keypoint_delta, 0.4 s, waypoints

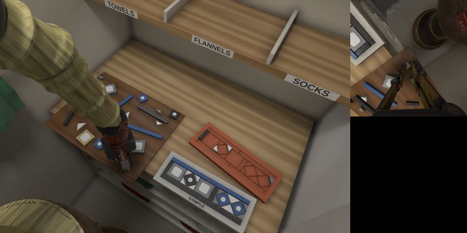R -147 797 333, 0 100 -1, -91 -1 -42, 21. Base. Camera 845, 3 83 56, 100 -3 0

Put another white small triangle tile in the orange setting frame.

R502516499
